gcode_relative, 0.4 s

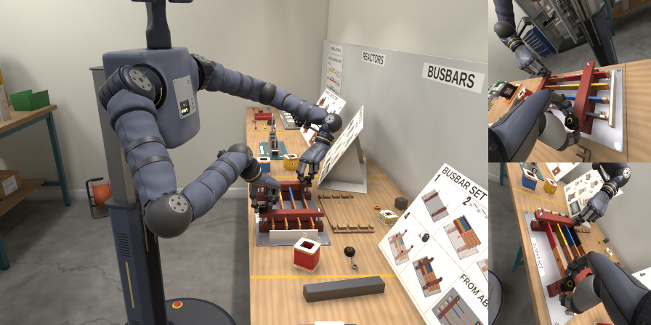R 362 -17 939, 0 -2 -100, 56 83 -1, 36, tips 14 22 124, 24 72 125, 6 73 125, -10 41 62, -22 40 56. L 480 241 939, 0 0 -100, 57 82 0, 36, tips 15 -21 124, 23 -72 125, 6 -73 125, -10 -41 61, -22 -40 56. Base. Camera 559 -986 1464, -24 90 -36, 97 25 -1

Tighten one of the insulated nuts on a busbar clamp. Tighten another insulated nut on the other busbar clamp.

T1 G91 G1 X0.1 Y-0.8 Z-0.1 A0.3 B0.2 C40.8 S35.5
T1 M100 (middle) 0.0 -1.4 0.0
T1 M100 (ring) 0.1 0.0 1.0
T1 M100 (little) -0.2 0.9 1.5
T2 G91 G1 X0.0 Y0.5 Z0.3 A0.0 B0.0 C43.9 S36.4
T2 M100 (index) -0.8 -0.9 0.0
T2 M100 (ring) 0.0 0.8 1.3
T2 M100 (little) 0.2 0.6 1.2
